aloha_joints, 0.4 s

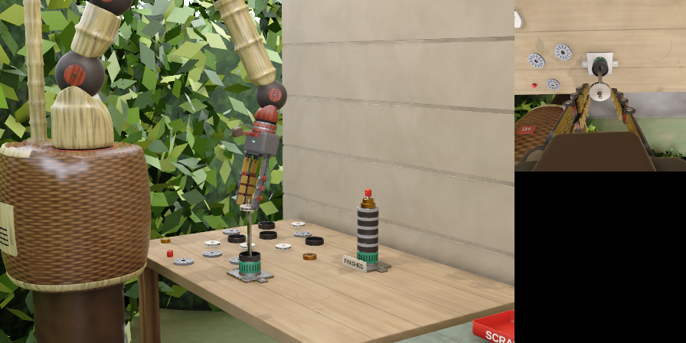R joints 33 23 31 102 -13 37 -22, 383 -273 209, -25 0 -97, 0 -100 0, 45. Torso joints 446. Base. Camera -653 -1913 581, 54 83 -15, 84 -54 -1
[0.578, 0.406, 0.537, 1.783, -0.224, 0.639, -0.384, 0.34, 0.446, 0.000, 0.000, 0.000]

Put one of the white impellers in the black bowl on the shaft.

[0.580, 0.482, 0.572, 1.740, -0.248, 0.569, -0.357, 0.32, 0.446, 0.000, 0.000, 0.000]
